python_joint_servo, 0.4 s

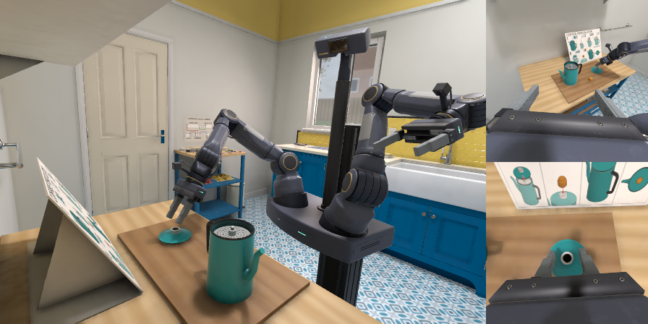R joints 14 49 42 94 95 -42 53, 611 -78 84, 54 16 -82, 27 -96 0, 46. L joints 51 -42 -24 118 43 87 79, 206 354 360, 86 -29 -43, -34 -94 -5, 110. Torso joints 504. Base. Camera 803 647 409, -51 -84 -18, -86 51 5
right.servo_j([0.252, 0.862, 0.735, 1.648, 1.652, -0.728, 0.932])
right.gripper.move(0.046)
left.servo_j([0.893, -0.725, -0.411, 2.065, 0.756, 1.517, 1.373])
left.gripper.move(0.110)
torso.move(0.504)
base.move(0.000, 0.000, 0.000)

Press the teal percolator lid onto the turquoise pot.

right.servo_j([0.247, 0.864, 0.734, 1.645, 1.651, -0.730, 0.934])
